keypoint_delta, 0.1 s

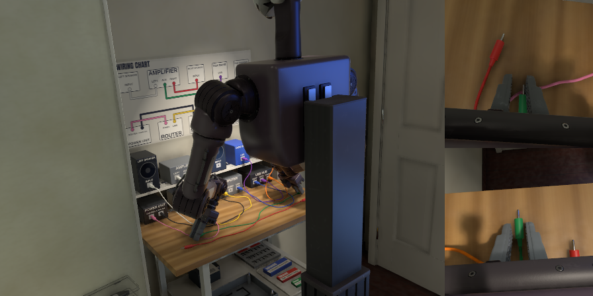R 310 698 1622, 46 82 33, 58 0 -82, 18. L -157 699 1261, -46 83 -32, -57 0 82, 18. Base. Camera 1565, -2 27 96, 100 7 0

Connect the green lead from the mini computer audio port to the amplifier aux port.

R500500500510500487490500514 L500500500510500486490500514 B500500500
